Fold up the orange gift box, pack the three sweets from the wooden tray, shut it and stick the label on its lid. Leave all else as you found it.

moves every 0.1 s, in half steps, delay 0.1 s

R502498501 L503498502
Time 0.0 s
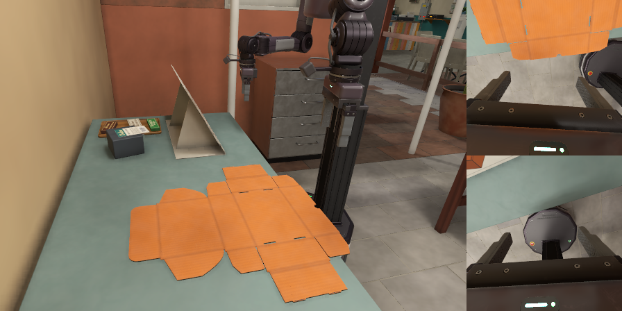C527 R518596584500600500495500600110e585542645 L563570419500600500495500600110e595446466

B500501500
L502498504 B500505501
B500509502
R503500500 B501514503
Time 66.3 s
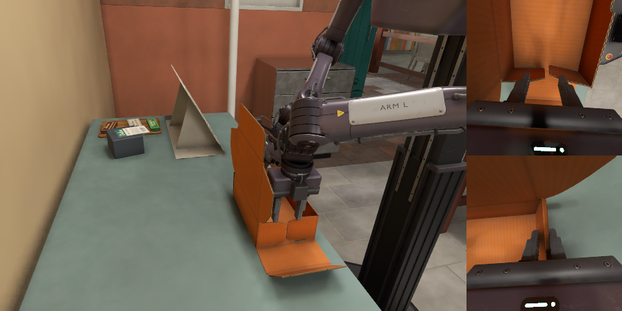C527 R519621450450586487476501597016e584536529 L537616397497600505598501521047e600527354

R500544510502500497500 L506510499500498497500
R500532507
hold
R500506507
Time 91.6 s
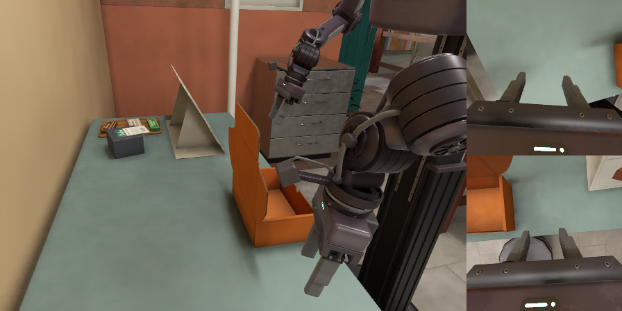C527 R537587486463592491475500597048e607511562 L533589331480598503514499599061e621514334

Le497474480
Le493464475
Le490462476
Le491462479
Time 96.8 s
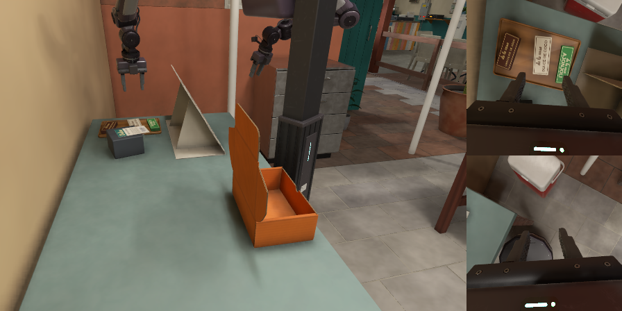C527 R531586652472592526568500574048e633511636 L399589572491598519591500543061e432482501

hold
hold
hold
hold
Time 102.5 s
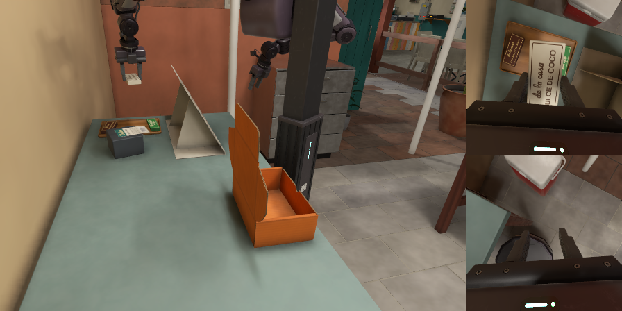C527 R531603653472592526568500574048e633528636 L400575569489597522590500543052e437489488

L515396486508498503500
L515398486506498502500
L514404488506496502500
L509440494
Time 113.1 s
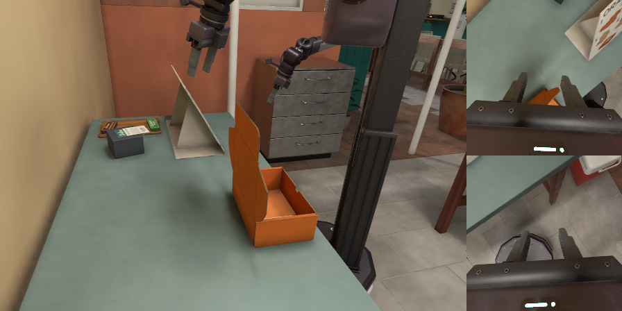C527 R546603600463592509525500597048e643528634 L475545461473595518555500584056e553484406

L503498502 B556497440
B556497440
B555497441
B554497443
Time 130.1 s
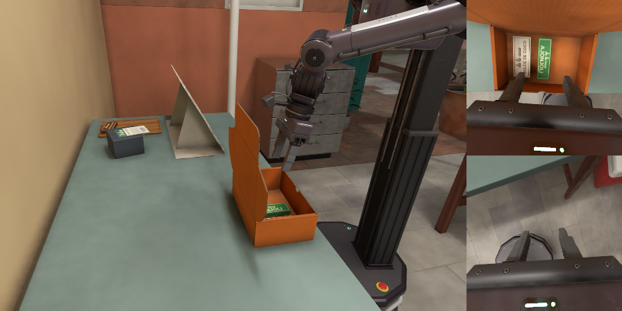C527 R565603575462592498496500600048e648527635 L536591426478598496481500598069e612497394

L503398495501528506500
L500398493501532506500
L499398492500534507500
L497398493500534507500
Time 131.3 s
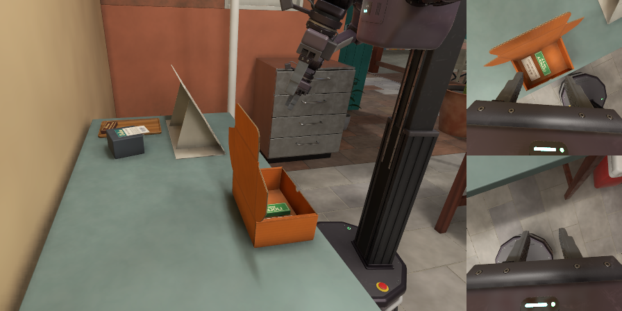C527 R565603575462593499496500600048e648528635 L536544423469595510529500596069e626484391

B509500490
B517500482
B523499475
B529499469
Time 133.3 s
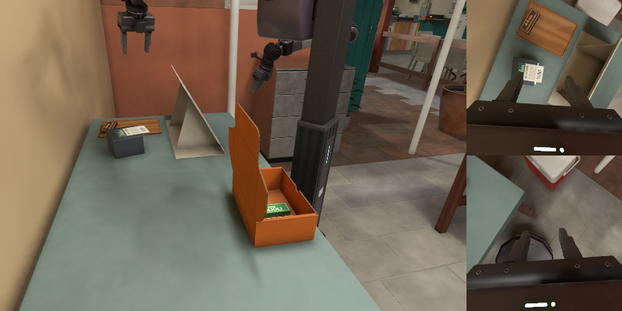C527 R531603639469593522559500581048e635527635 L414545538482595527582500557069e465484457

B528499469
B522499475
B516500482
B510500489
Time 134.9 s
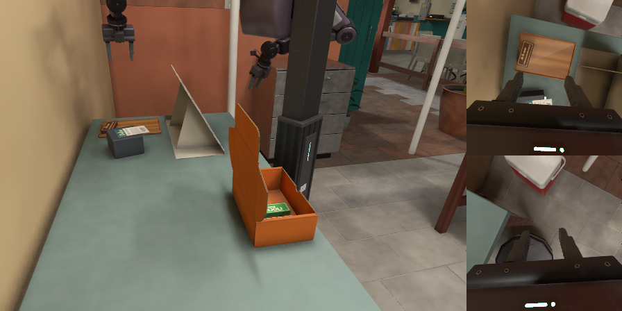C527 R531603652472592526568500573048e632528635 L391559563490596526594500535069e439488485

L449566488493518500500
L450568491496518499500
L453572494496516499500
L461576497494514501500
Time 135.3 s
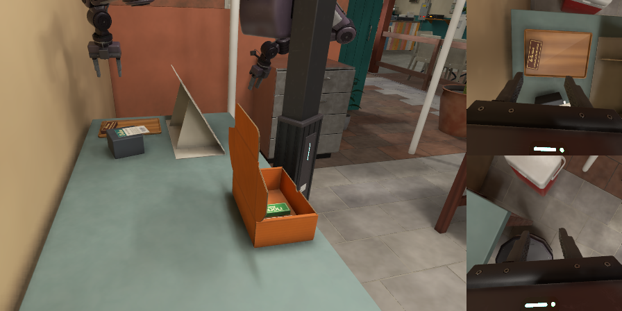C527 R531603652472592526568500573048e632527635 L379575561496597523598500521069e434495494

L472578505496510502500
L484582513497504500500
L493584520
L500578520
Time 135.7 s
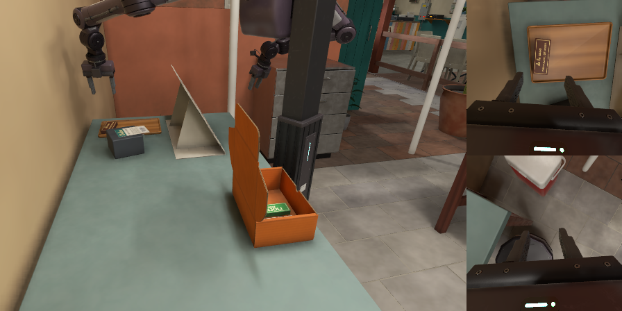C527 R531603652472592526568500573048e632527636 L371593562498598521599499513069e430502507

L502546511500500503500
hold
hold
hold
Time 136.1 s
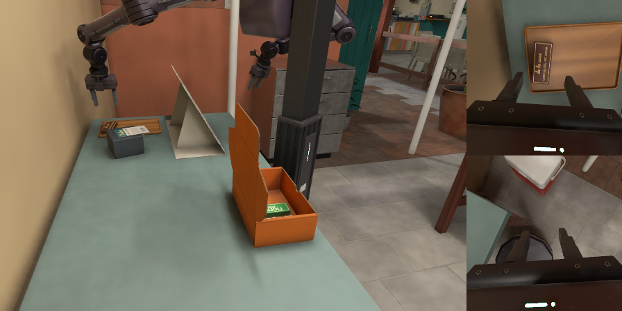C527 R531603652472593526568500573048e632527636 L371604564497598520599500513069e430507513

hold
R503500500
L503498502
L503498502
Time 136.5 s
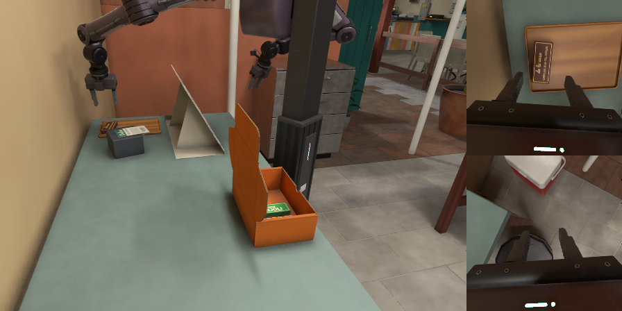C527 R531603652472592526568500573048e632527636 L371604564497598521599500513069e430507513

hold
hold
L503534507499500504500
L502572514499500509500e504528532
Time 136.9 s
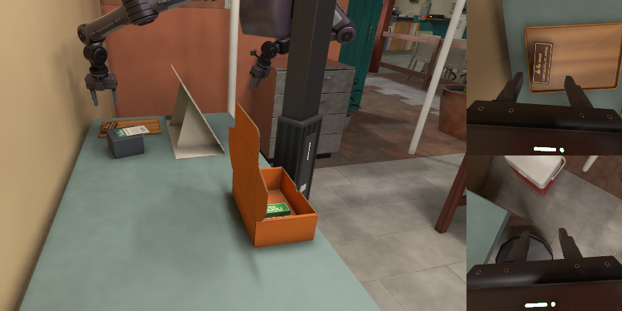C527 R531603652472592526568500573048e633527636 L371605565496598521599501513069e430507513

L503584517499500512500
L500574514499500512500
L503560507
L503542502
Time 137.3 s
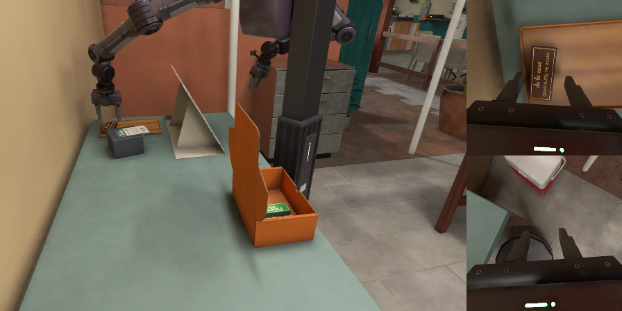C527 R531603652472593526568500573048e633527636 L371623568490598520599508513069e432515520

L503534500500500503500
L503528500
L504516498
hold
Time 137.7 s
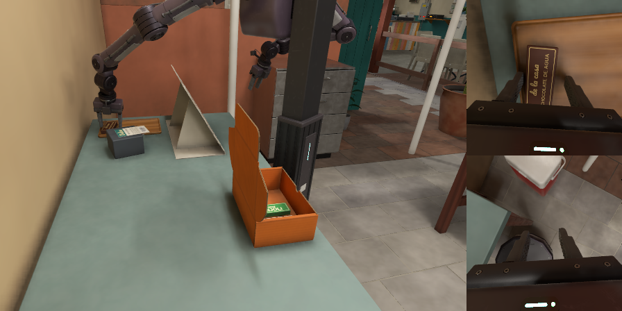C527 R531603652472592526568500573048e633527636 L371631568489597520599509513069e434520527

hold
L503498500500500500496
L503498500
hold
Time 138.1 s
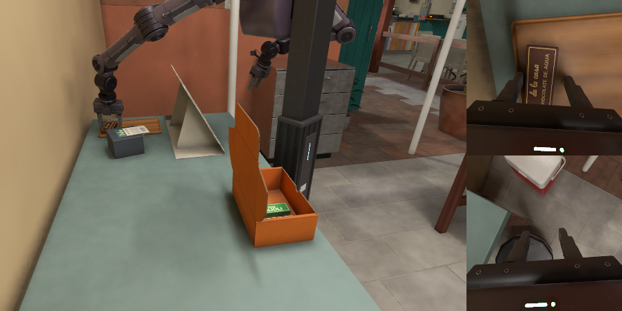C527 R531603652472592526568500573048e633527636 L371631568489597520599509513069e434520528

hold
L503496500500500500496
hold
L504498498500500500496
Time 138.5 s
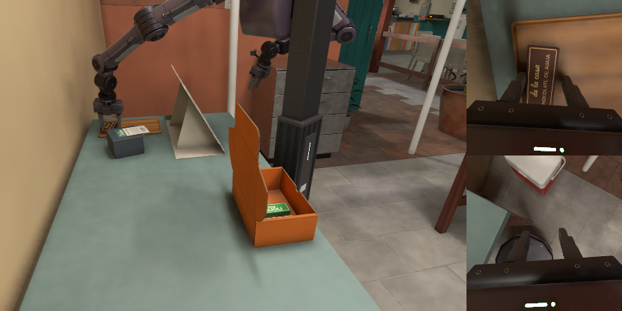C527 R531603652472592526568500573048e633527636 L371631568489597520599508513061e434520528

hold
L503498500499500502496
hold
L503496500500500500496
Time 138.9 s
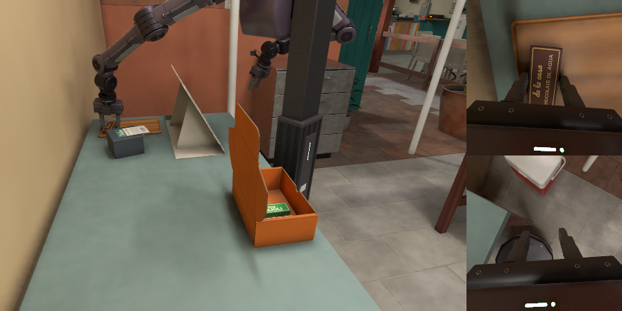C527 R531603652472592526568500573048e633527636 L371631568489597519599509513053e434520528

hold
L503498500500500500496
hold
hold
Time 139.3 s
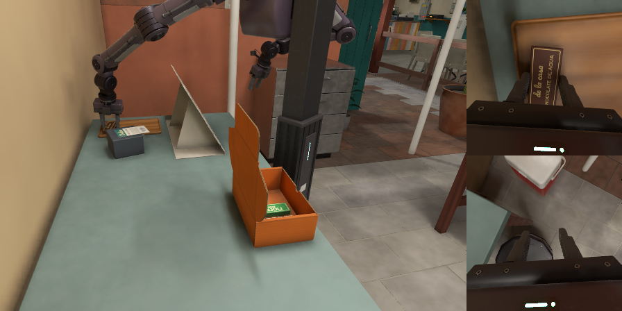C527 R531603652472592526568500573048e633527636 L371631568489598519599509513048e434520528

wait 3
L504498498
hold
hold
L504466498
L504432498
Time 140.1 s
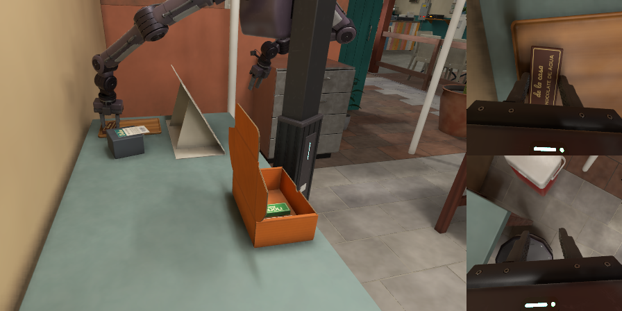C527 R531603652472592526568500573048e633527636 L371631568489598519599509513048e434520528

L501414491
L506408485
L506404482
L507402480
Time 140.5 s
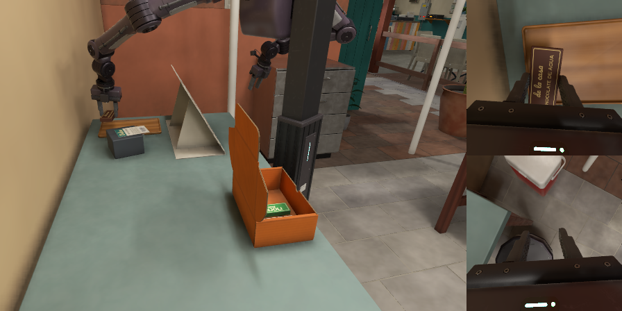C527 R531603652472592526568500573048e633527636 L371614566489598519599509513048e432511513

L511402481501498498500
L517402483503496500500e506456450
L528404488504492498500e509456453
R503500500 L538406495505488496500e511460457
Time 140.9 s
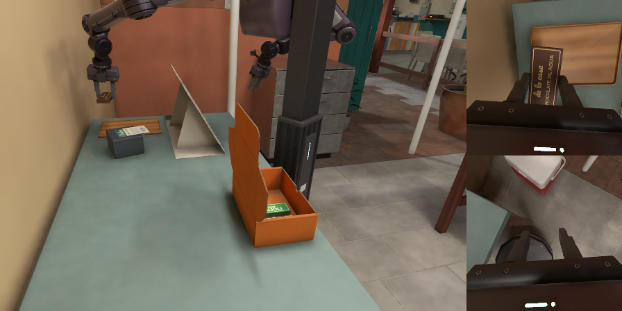C527 R531603652472593526568500573048e633527636 L373593562488597520599509514048e433501500

L548412502507486497500
L556416508507484497500
L559416510507482497500
L559416510508482496500
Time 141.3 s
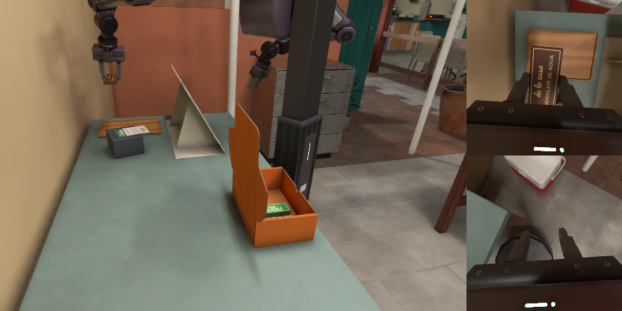C527 R531603652472592526568500573048e632527636 L383573562487597523597507525048e437493489

L559418510508482496500
L558418512508482496500
L558418512510482497500
L555424509507482497500
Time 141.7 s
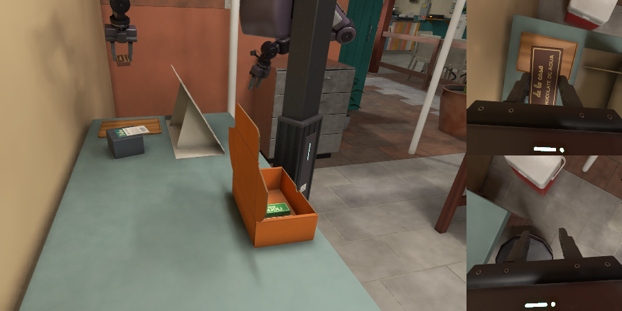C527 R531603652472592526568500573048e632527636 L395555564486595526592503539048e441487482

L535452506504488498500
hold
hold
L502500501
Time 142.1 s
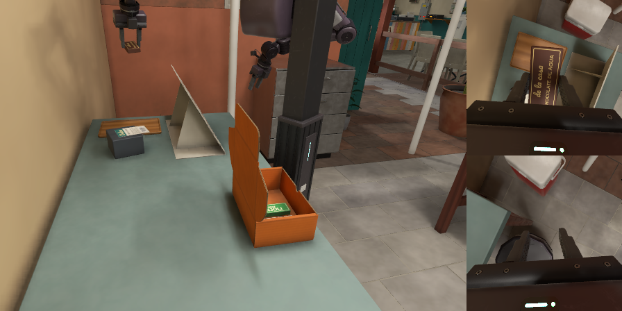C527 R531603652472592526568500573048e632527636 L403544565484595528588501547048e443484479

hold
hold
B495500506
B486500515
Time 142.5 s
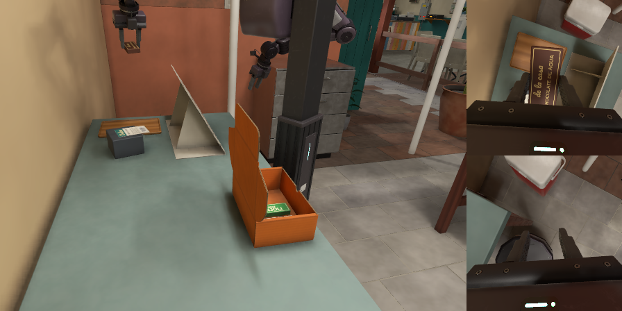C527 R531603652472592526568500573048e632527636 L403545565485595528588500547048e443484479

B477499526
B468499536
B459499545
B452498553
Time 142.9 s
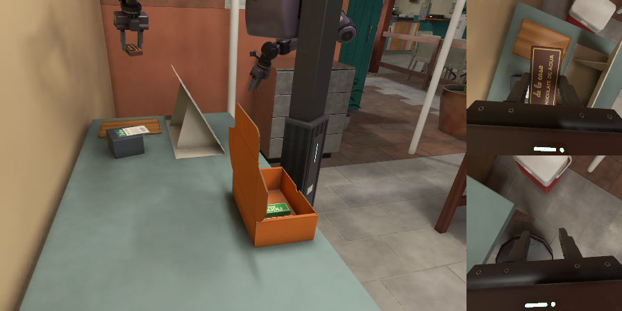C527 R531603645470593524562500578048e634527636 L409545548483595527584500553048e457484464

B447497560
B442496566
B437496571
B435496574
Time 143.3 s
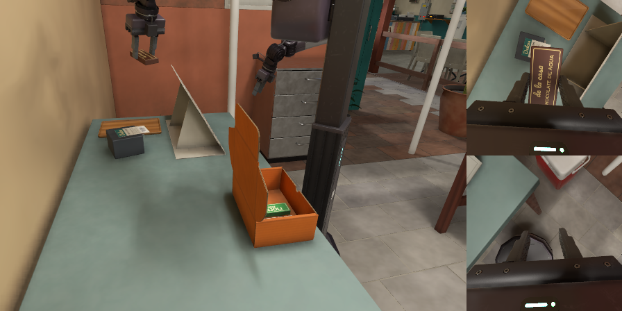C527 R534603624467593518547500588048e637527635 L433545507478595524573500568048e494484435

B434495575
B433495575
B434495574
B438496570
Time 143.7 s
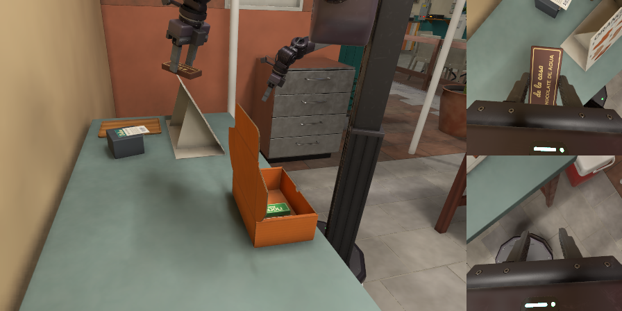C527 R543603601463593510525500597048e640527635 L472545463473595518555500583048e548484407

B442497566
B448497560
B454497553
B461498544
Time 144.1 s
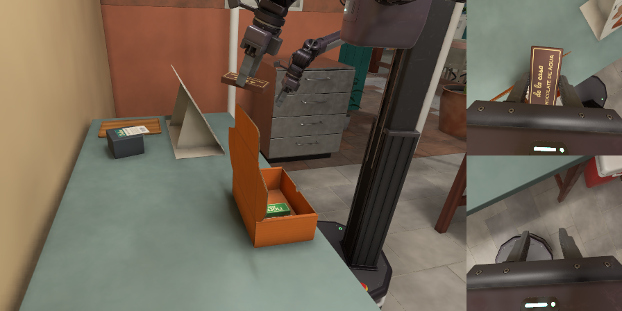C527 R556603583462592502505500600048e644528636 L514545433470595512537500593048e600485394

B469499535
B478500525
B487500515
hold
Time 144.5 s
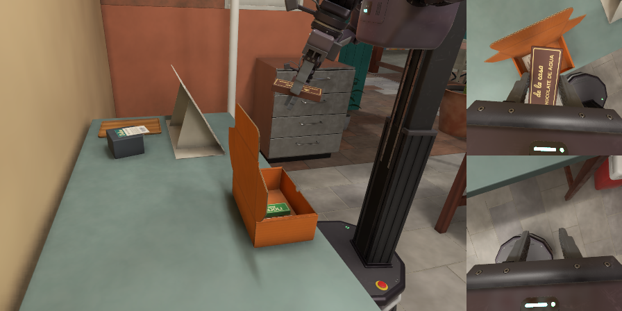C527 R564603574462592498493500600048e645528636 L540544421468594508526500596048e629485392

hold
hold
hold
hold
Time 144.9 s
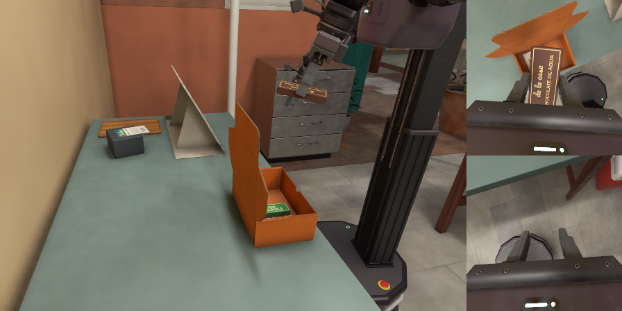C527 R564603573462593497492500600048e645528637 L541545420469595508525500597048e631485392

hold
L504496501
hold
hold
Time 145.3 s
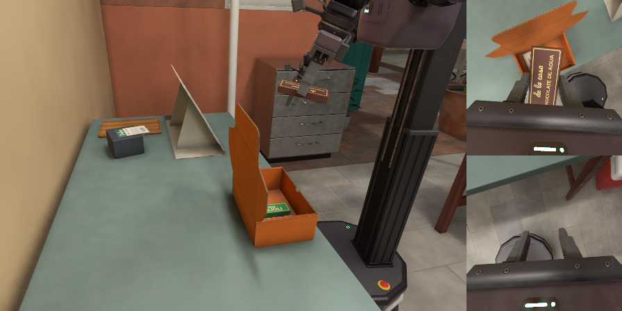C527 R565603573462592497492500600048e645527637 L542545420469595508525500597048e632484392

hold
L495536521500488497500
L489574539499478494500
L485588546499474494500
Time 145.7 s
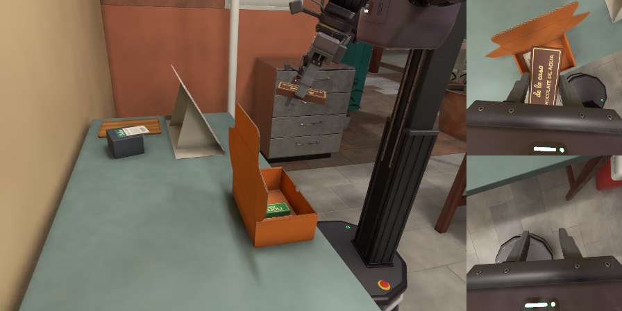C527 R564603573462592497492500600048e645527637 L540548422469595507522500598048e630486392

L483586544501472496500
L486586544500474493500
L487586542500474493500
L485586541499474494500
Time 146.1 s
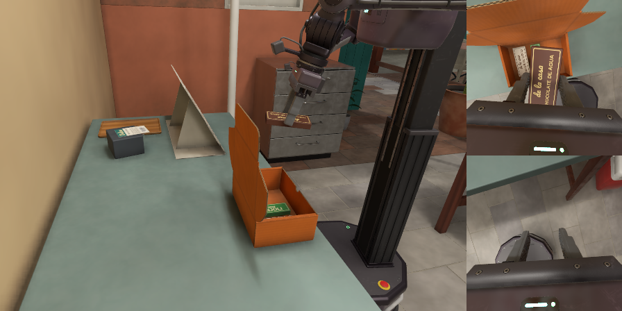C527 R564603574462593497492500600048e645527637 L536568431474597501501499600048e618495394

L487586540499476494500
L483586534501480496500
L479588527500482497500e455540532
L474588513
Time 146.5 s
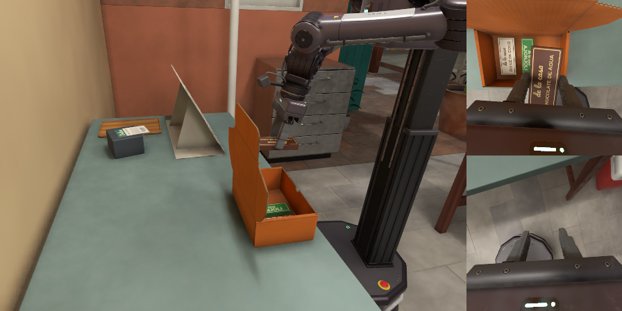C527 R564603574462592497492500600048e645527637 L532588440479598497483500599048e606506401

L469586502500496500500
L478586497
L488582496
L492580497
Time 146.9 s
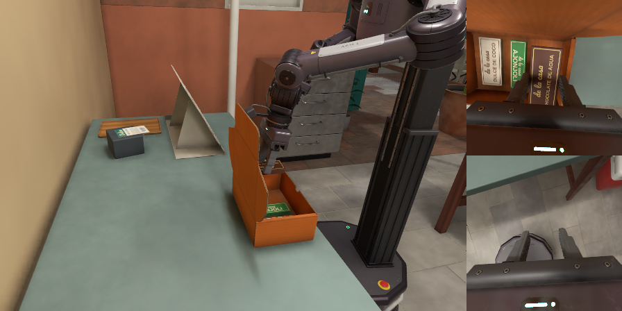C527 R564603574462593497492500600048e645527637 L526609441481598495477500597048e599514408

L494574498
L497558498
L498540499
L503530500
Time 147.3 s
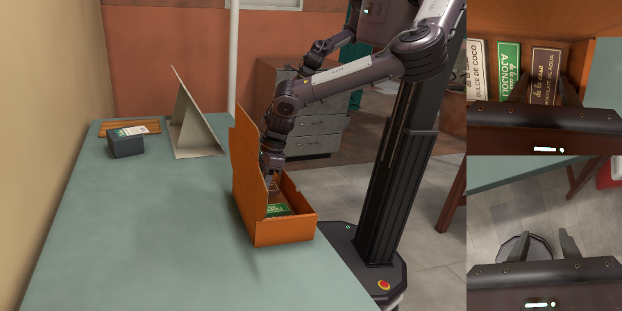C527 R564603574462593497492500600048e645527637 L524625441480598495477500597048e597521413

L503524500500500500510e492506511
L503514500500500500508e491502509
L500502500
hold
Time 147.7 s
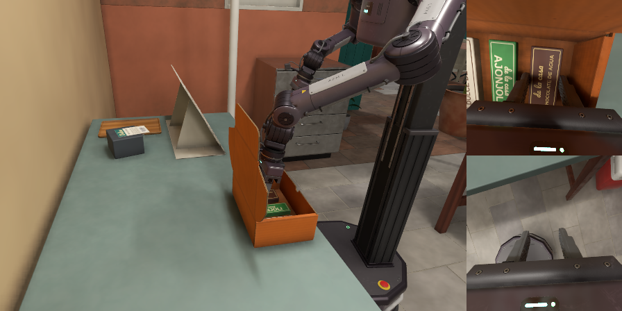C527 R564603574462592497492500600048e645527637 L524631441480598495477500597048e596523415

hold
hold
hold
hold
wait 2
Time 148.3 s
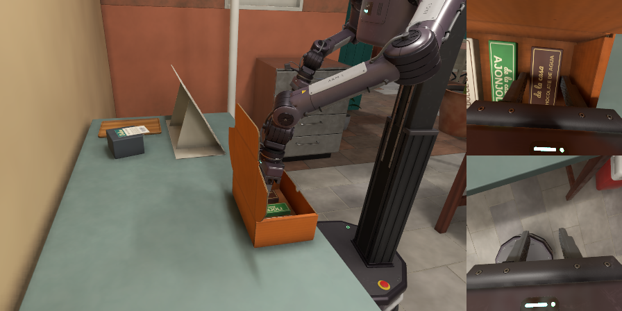C527 R564603574462592497492500600048e645527637 L524631441480598495478500597056e596523415

hold
L501498498
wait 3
R471488489498486503505 L504468501
R441476480495470507500 L506438502
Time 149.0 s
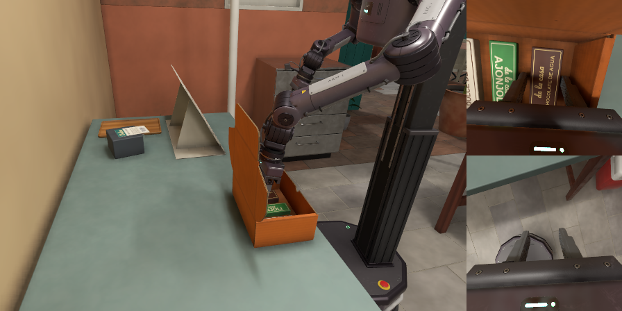C527 R564603574462592497492500600048e645527637 L524631440480598495478500597056e596523415

R431472476494466508500 L504428501
R431474476494466508500 L506428502
R431472476495466507500 L506428502
R431472476495468507500 L506430499
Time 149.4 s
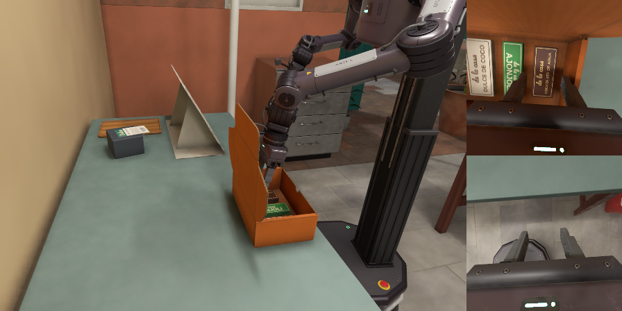C527 R549598568459590484468503595053e638536632 L525616441480598495478500597056e599517410

R431472476494468508500 L504430501e500470486
R433472477494466508500 L502436501
R433472477494466508500 L503462500
R433472477494466508500
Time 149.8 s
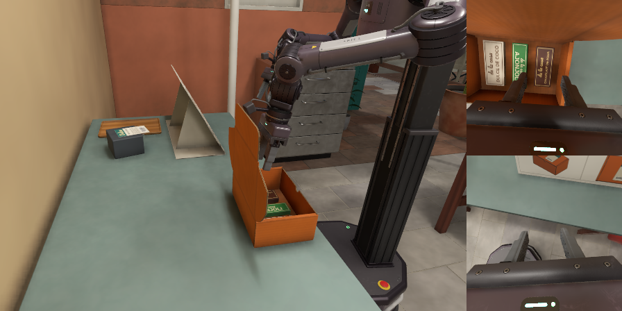C527 R534592563460587470445503583053e623540628 L526601441480598495477500597056e600511406

R433472477494466508500
R433470477494468508500
R436470476495468507500
R436472476495466507500 L503498502
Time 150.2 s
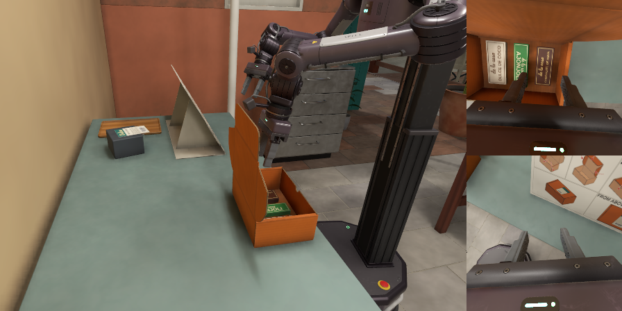C527 R518586557465583456425503566053e607540624 L526600441480598495477500597056e600511406

R435472478494466508500
R441474480494470508500e421466483
R464482489497482505500e449470496
hold
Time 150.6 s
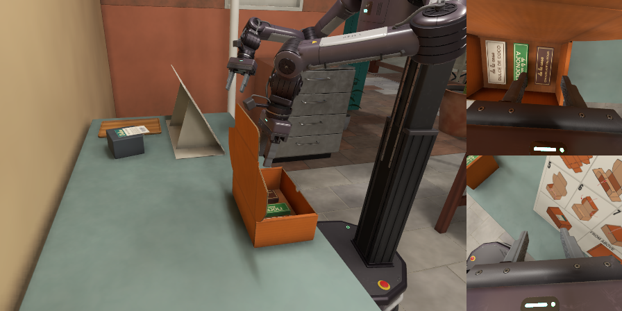C527 R503580552473579445410501545053e589536619 L526600441480598495478500597056e600511406

hold
hold
hold
hold
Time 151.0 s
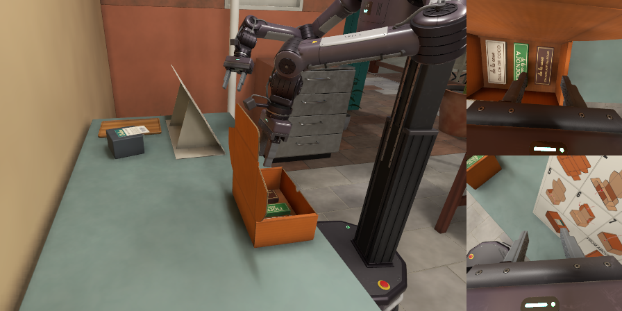C527 R502579552474579444409500542053e588534619 L526600441480598495478500597056e600511406

L500500500
hold
L502498501
hold
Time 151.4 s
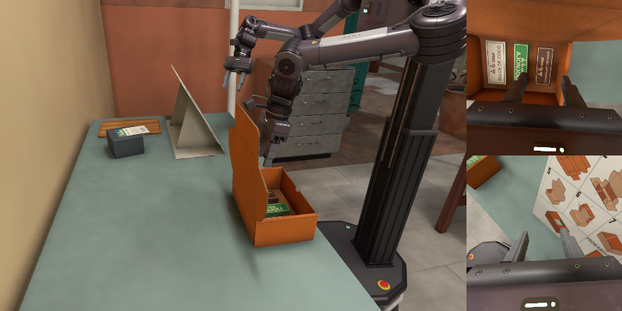C527 R502579552474579444410500543053e587534619 L526600441480598495478500597056e600511406

hold
hold
B499503501
B497510503
B494521506
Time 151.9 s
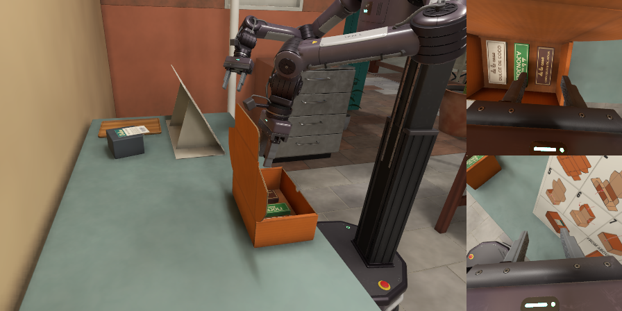C527 R502579551474579444409500542053e588534619 L526600440480598495477501597056e600511405

B491532510
B487542513
B485549515
B484553516
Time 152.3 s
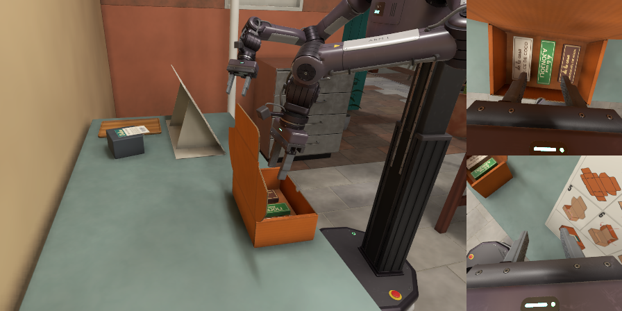C527 R507579531476579443408500539053e590534604 L535600421480598494474501597056e609511391

B483555517
B483556518
B483555517
B485551516
